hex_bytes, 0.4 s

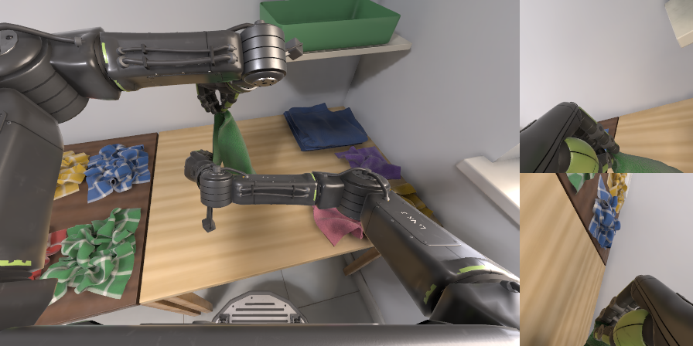R -148 475 389, 21 64 74, -96 0 27, 0, tips 15 40 126, 20 52 126, 3 53 126, -13 47 122, -28 49 109. L -88 287 430, -18 97 19, 65 26 -72, 0, tips 11 -44 123, 23 -51 126, 3 -50 125, -13 -47 122, -27 -49 109. Base. Head 0 52. Camera 1393, 0 79 62, 100 0 0

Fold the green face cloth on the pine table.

7F37EF7FB800800800FFF800800800800800800800800800800800800800800800800800800800800800FFF800800800800800800800800800800800800800800800800800800800800
